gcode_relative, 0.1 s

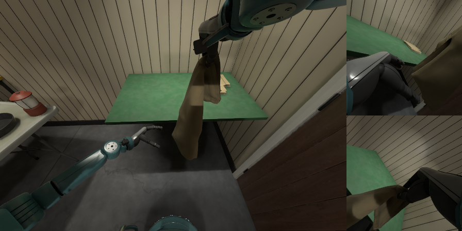R 510 -101 435, 39 -16 -91, 90 26 34, 0, tips 15 37 125, 17 52 126, 6 45 62. L 501 74 54, -2 -94 -33, -100 2 0, 96, tips 15 10 124, 21 -104 125, 4 -105 125. Base. Head 0 45. Camera 151 0 563, 71 0 -71, 0 -100 0

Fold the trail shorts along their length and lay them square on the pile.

T1 G91 G1 X0.0 Y0.0 Z0.0 A0.0 B0.0 C2.3 S0.1
T2 G91 G1 X0.7 Y0.0 Z0.6 A0.0 B0.0 C-0.4 S96.0
